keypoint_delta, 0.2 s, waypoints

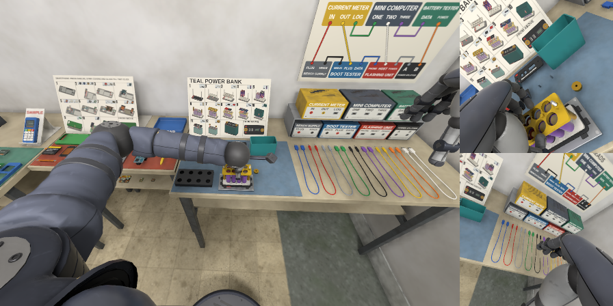R 316 181 223, 0 100 0, 34 0 94, 96, tips 15 -12 123, 21 106 124, 4 106 125, -13 107 122, -28 104 102. L 33 533 430, -2 100 1, -5 1 -100, 27, tips 16 -18 107, 16 -75 108, 7 -45 63, -10 -42 56, -22 -42 51. Base. Camera 621, 0 71 70, 100 0 0

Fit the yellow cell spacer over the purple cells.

R499500499 L500508500501500514500500484t500492498i501509497m500500500r501500501l500500500 B500500500
